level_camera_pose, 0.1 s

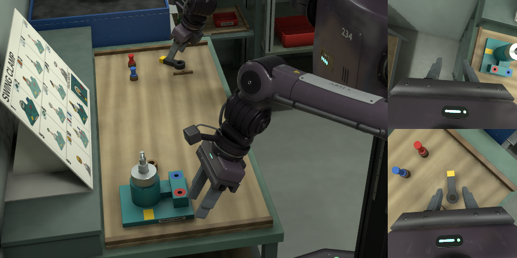R -83 947 1727, -39 88 27, 56 0 83, 44. L -18 821 903, -45 88 -14, -29 0 96, 46. Base. Camera 1010, -2 58 81, 100 3 0
R479737682461588527556500583044 L495705476455588486471500596046 B500500500

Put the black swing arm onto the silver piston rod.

R479737681
